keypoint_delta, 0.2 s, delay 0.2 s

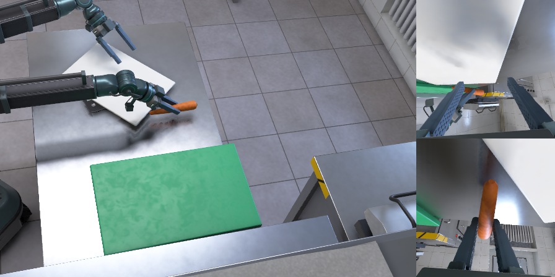R 73 1424 1105, 71 68 18, -25 0 97, 25. L -121 1402 1321, 68 59 -43, 51 5 86, 80. Camera 1473, 11 82 56, 99 -13 0

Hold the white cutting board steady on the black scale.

R500494500494499525507499477 L500494500500499500500499500
